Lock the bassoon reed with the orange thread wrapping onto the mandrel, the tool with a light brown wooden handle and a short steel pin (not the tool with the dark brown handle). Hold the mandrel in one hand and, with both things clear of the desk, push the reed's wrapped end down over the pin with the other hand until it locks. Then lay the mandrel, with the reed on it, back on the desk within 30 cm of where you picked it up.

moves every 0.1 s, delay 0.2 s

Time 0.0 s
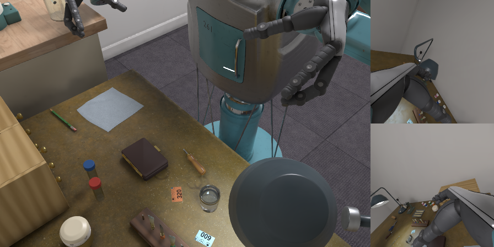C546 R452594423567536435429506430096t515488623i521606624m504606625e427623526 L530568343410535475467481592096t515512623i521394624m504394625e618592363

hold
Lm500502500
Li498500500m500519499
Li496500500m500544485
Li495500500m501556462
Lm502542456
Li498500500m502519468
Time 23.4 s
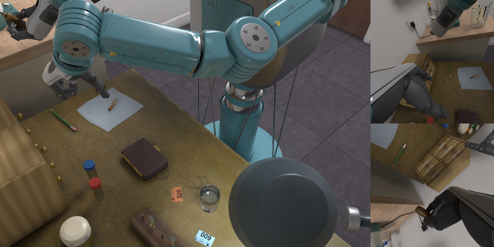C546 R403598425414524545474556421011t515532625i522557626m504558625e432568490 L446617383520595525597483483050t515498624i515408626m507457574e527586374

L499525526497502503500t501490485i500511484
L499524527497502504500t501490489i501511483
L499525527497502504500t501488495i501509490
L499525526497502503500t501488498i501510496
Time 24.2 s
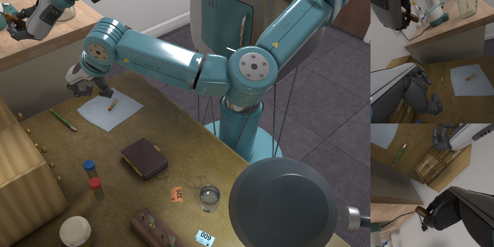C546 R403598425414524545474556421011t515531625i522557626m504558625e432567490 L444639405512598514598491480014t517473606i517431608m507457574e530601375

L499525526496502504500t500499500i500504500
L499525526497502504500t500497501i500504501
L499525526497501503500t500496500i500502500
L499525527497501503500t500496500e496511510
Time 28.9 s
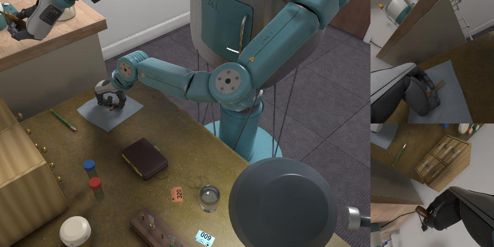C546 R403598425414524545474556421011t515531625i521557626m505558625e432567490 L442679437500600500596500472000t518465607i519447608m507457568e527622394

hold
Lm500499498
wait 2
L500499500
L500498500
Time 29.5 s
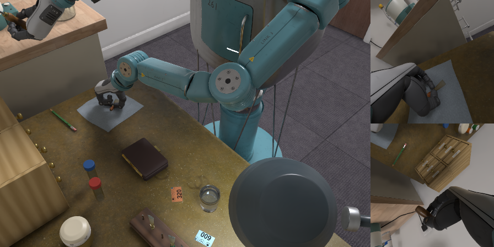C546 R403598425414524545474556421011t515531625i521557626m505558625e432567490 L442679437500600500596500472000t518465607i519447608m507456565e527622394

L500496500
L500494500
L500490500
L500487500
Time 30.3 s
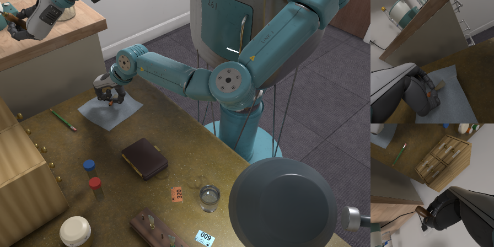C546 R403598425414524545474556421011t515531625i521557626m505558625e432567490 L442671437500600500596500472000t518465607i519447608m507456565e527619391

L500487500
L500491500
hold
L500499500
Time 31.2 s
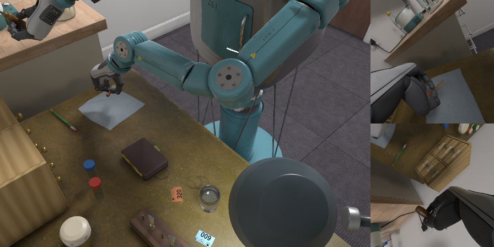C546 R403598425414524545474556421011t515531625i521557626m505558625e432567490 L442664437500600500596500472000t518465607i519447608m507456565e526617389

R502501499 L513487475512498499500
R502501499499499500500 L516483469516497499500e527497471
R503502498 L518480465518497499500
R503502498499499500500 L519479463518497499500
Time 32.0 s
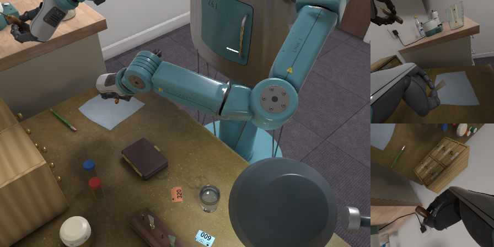C546 R406600423412525541477553418011t515531625i521557626m505558625e432568490 L456649413500590543598509482000t518465607i519447608m507456564e549616370

R524517488490488502500 L517480467519497499500
R527519486489487503500 L514480471518497498500
R529521485489486503500 L511478473518497498500
R529521485488485502500 L509478476519496499500
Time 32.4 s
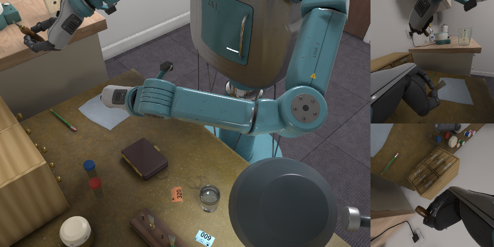C546 R414606418407527525488542410011t515531625i521557626m505558625e431573491 L462641401498577564599512489000t518465607i519447608m507456564e559617366

R529521485488485502500t502517495i499488495 L507477478519496499500
R530522485489486503500e501517497 L506477480518497499500
R531523483489486503500e503517493 L506478480518497499500
R533523480490486502500 L507478479519497499500t501495497i500504498
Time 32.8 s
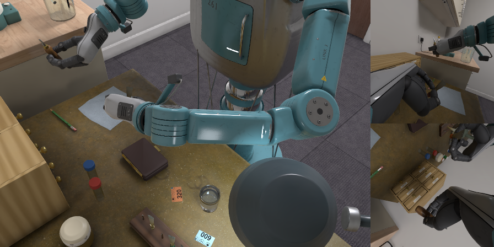C546 R428616410403525496510524403011t515531625i521557626m505558625e431581491 L466629391494554584599513499000t518465607i519447608m507456564e562617366

R535523478490487502500 L506477480519497499500
R537524476491488502500 L506478481518497499500
R538526475491488502500e517524479 L505480482518497499500
R539526474491488502500e519523478 L503486487517497499500
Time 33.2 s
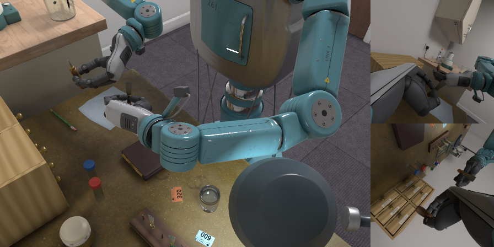C546 R441625401405520477526511404011t515531625i521557626m505558625e435591485 L469619383491532594599511506000t518465607i519447608m507456564e563618366

R539525474491489502500e520524479 L499493494515497499500
R534523477492490502500e520523482 L494502502514498499500
R529519481493491502500e518518487 L491508509513498499500
R521514487495493501500e513513491 L490512512511498499500
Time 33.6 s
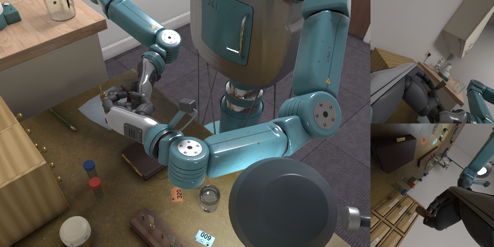C546 R458636390410513459541500409011t515531625i521557626m505558625e444602476 L469613379487508599599508512000t518464607i519447608m507456564e562621368

R514509491497495501500 L491512511508498500500
L493510508506498500500
R501501499 L496505505504499500500
L498502503
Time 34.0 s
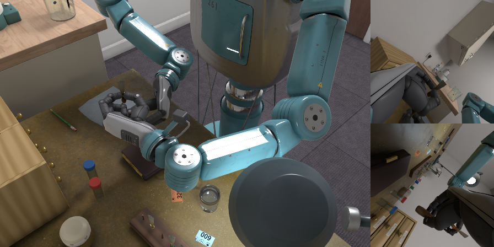C546 R467641384414508450549495413011t515531625i521557626m505558625e448606473 L465618384484493598599505516000t518464607i519447608m507456564e561626372

hold
hold
hold
hold
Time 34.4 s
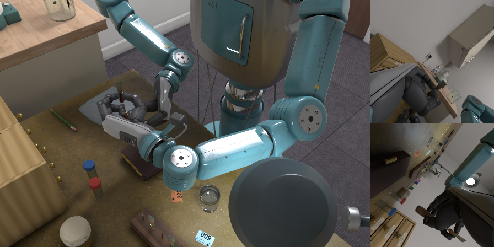C546 R467641384414508450550495413011t515531625i521557626m505558625e448606473 L464618384484491598598505517000t518464607i519447608m507456564e560627373

L500501501
L500502502
L501504503
L501504503
L500504502
L500503501
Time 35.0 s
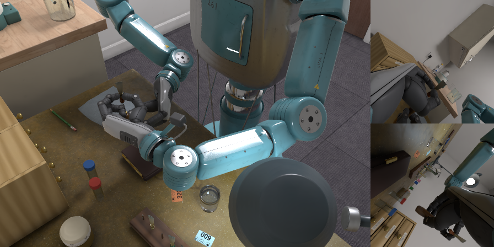C546 R467641384414508450549495413011t515531625i521557626m505558625e448606473 L465620385484491598598505517000t518464607i519447608m507456564e561627374

hold
hold
hold
L500501500
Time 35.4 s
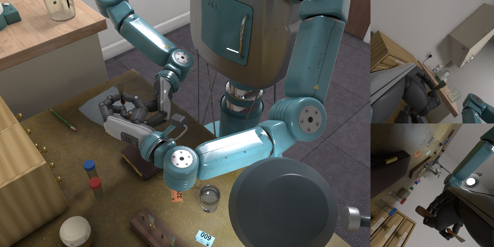C546 R467641384414508450549495413011t515531625i521557626m505558625e448606473 L465620386484491598598505517000t518464607i519447608m507456564e560628374

hold
L499503500
L499504500
hold
L500501500
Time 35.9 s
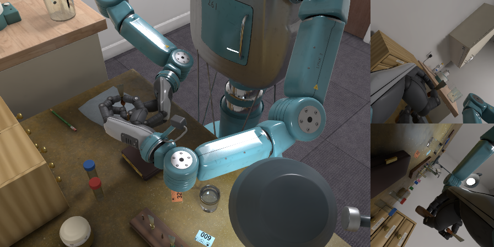C546 R467641384414508450549495413011t515531625i521557626m505558625e448606473 L464622386484491598598505517000t518464607i519447608m507456564e560628374

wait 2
L500501500
L500503500
L500504500
L500504500
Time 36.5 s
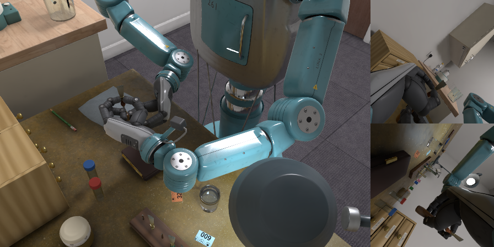C546 R467641384414508450549495413011t515531625i521557626m505558625e448606473 L464622386484491598598505517000t518464607i519447608m507456564e560628374

L500505500
L500505500
L500504500e499498499
L500504500e499498498
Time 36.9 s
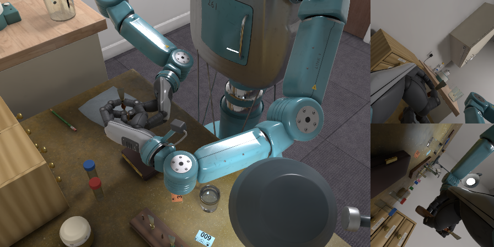C546 R467641384414508450549495413011t515531625i521557626m505558625e448606473 L464624386484491598598505517000t518464607i519447608m507456564e559629375

L500504500
L500505500
L500505500
L500505500
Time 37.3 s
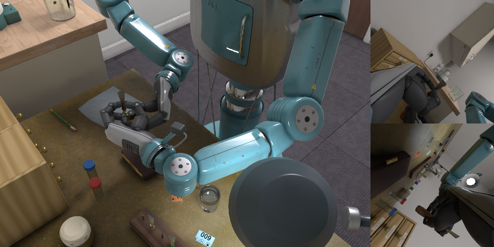C546 R467641384414509450549495413011t516532625i521557626m505558625e448606473 L464626386484491598598505517000t519464607i519447608m507456564e559628375

hold
hold
hold
Lt500497498i501503498
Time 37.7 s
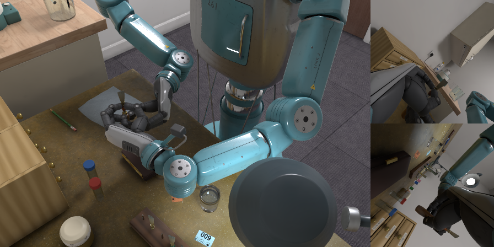C546 R467641384414508450549495413011t516532625i521557626m505558625e448606473 L464627386484491598598505517000t519464607i519447608m507456564e559628375

Lt500499500i500501500
Lt500501500i500499500
Lt500502500i500498500
Rt500517495i499488496 L500501500t500502500i500497500
Lt500503500
Lt500506501i499493500m500500502
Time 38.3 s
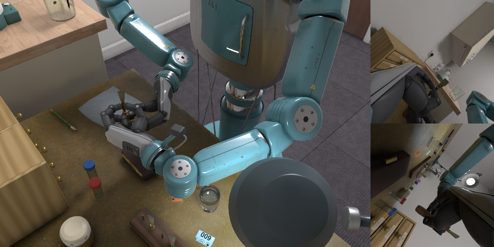C546 R467641384414508450549495413011t516532625i521557626m505557625e448606473 L464627386484491598598505517000t519466607i519446608m507456564e559629375

Lt499508501i499490500m500501505
Lt499506501m500501507
Lt499501499i499496499
Lt499498499m500500505
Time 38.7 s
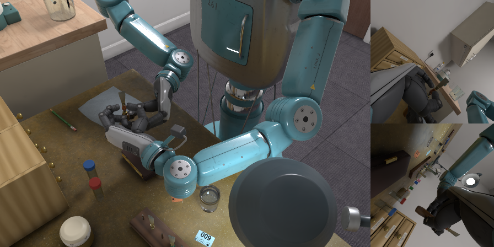C546 R467641384414508450549495413011t515532625i521557626m505558625e448606473 L464627386484491598598505517012t518473607i518436608m507457569e559629375

hold
hold
hold
L500500499
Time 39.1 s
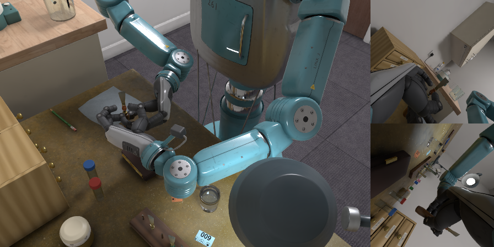C546 R467641384414508450549495413011t515532625i521557626m505558625e448606473 L464627386484491598598505517011t517472607i518435607m507457574e559629375

L501500496
L501500493
R500500500500500499500 L503500488499500500500
R501500500500501498500 L505499485498499499500t500503500i500497500
R504501501500502496500 L509497485495498498500t499508500i499491500
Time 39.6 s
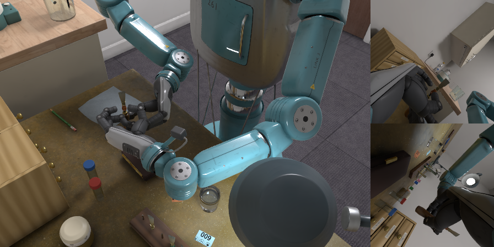C546 R467641384414509450549495413011t515532625i521557626m505558625e448606473 L465627383484492598598505517011t517472607i518435607m507457574e558627374

R507502502499503493500 L513494487492497498500t498511500i499488500
R509503503499505488500 L516491488488495498500t499508500i499491500
R511504503500507485500 L518488490486495497500t499505500
R513504503500508484500 L520487491486495496500t500502500
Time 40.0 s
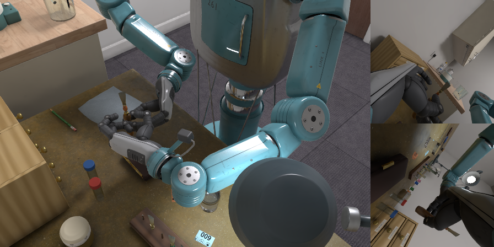C546 R469642385413518454544489411011t515532625i521557626m505558625e449608473 L470625377479504598598504521026t516481607i516424608m507457574e566625370

R512504504499508483500t502517495i499489496 L520487492486494497500
R512505504499508483500e509509497 L519487492485494497500
R512505504500508483500 L519487492485494497500e531478487
R512504504500508483500 L520487492486495497500
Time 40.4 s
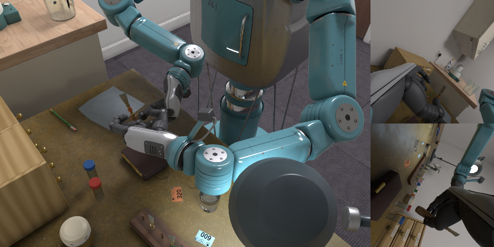C546 R475645387415540465529479407011t515532625i521557626m505558625e453613472 L478621373471526592596504529028t516483607i516423608m507457574e580619364

R512505504499508482500 L520488493486495497500
R512505504499508482500 L517489494487495497500
R512505504499508483500e512515502 L514490494489496497500
R512505504500508483500e512516503 L510493496493497498500
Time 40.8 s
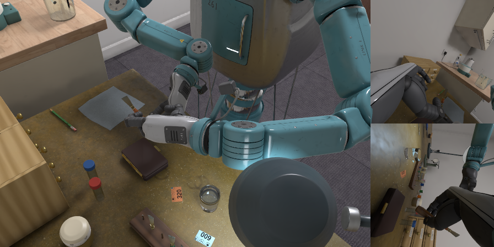C546 R479648389424559473514474404011t515532625i521557626m505558625e457618472 L485617370466544583594506535028t516483607i516423608m507457574e592609361

R511505504500508483500 L506496498496498499500
R511505504499508483500 L503499499
R510505504499508483500 L501499499499500500500
R511506504500508483500
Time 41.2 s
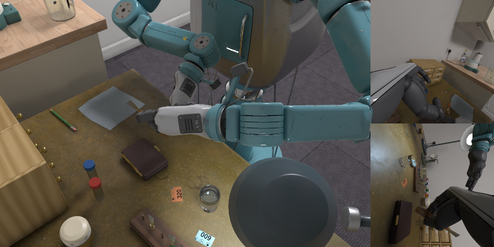C546 R486651391441579482493473404011t515532625i521557626m505558625e462624473 L489614368464553577592507538028t516483607i516423608m507457574e597605360

R511506504500508483500e505504500
R510508504499508483500e498497498
R510509504499508483500e495494498
R510513505500508483500e496497500
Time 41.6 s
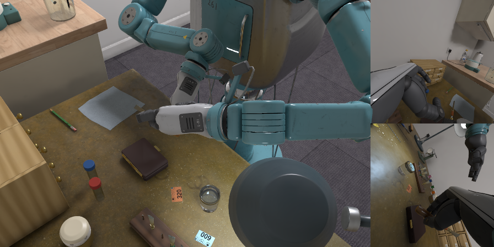C546 R491654393461591488474477406011t515532625i521557626m505558625e464626474 L489614368464553577592507538028t516483607i516423608m507457574e597605360

R510516505500508483500e497500503
R510519505500508483500e498504506
R510520505499508483500e501509509
R508521504499507485500
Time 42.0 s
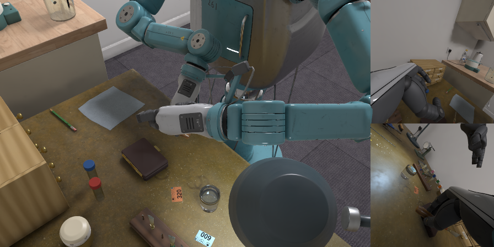C546 R497661396485598491458485410011t515532625i521557626m505558625e463626475 L489614368464553577592507538028t516483607i516423608m507457574e597605360

R507521503500505487500
R505519502500504491500
R503517501499503494500
R501513501499502496500
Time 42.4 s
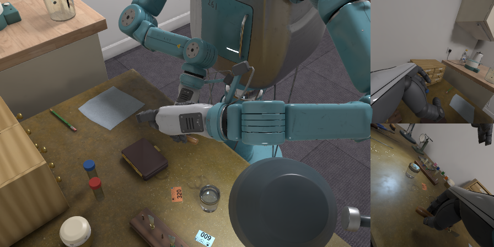C546 R500669397502600491449493414011t515532625i521557626m505558625e465631479 L489614368464553577592507538028t516483607i516423608m507457574e597605360

R500509501500501498500
R500505500
R501503500
hold
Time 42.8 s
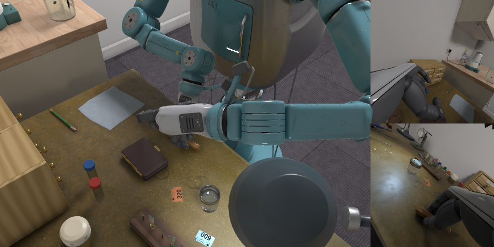C546 R501674397506599491447496416011t515532625i521557626m505558625e466633481 L489614368464553577592507538028t516483607i516423608m507457574e597605360

hold
R500500500
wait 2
R500501500
Rt502513496i500492497m499497498
R500501500t501504499i500497499m500499499
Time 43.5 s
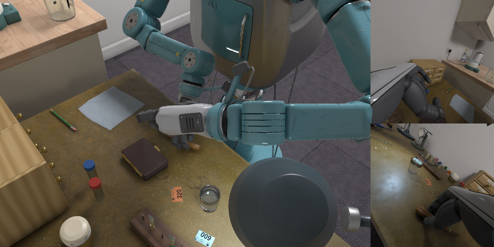C546 R501675397506599491447495415011t515532625i521557626m505558625e466633481 L489614368464553577592507538028t516483607i516423608m507457574e597605360

Rt500499500i500501500m500501500
Rt500499500m501501500
Rt500498500i500502500m500502500
Rt500497500i500502500m500502500
